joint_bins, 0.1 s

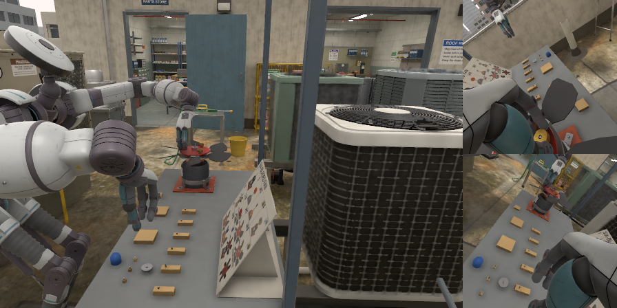R joints 134 86 -95 86 125 -86 -72, 601 -609 244, 0 0 -100, 30 95 0, 28, tips 21 34 153, 34 82 155, 9 82 154. L joints 133 54 -100 105 124 -61 -51, 669 146 213, 0 0 -100, 7 100 0, 19, tips 25 -38 154, 34 -78 154, 8 -77 153. Torso joints 377. Base. Camera 752 -1294 637, 10 94 -31, 99 -10 2

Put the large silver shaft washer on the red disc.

128 128 128 128 128 128 128 59 128 128 128 128 128 128 128 128 128 132 132 123 135 117 141 153 41 128 129 127 128 128 128 128 127 128 128 128 128 128
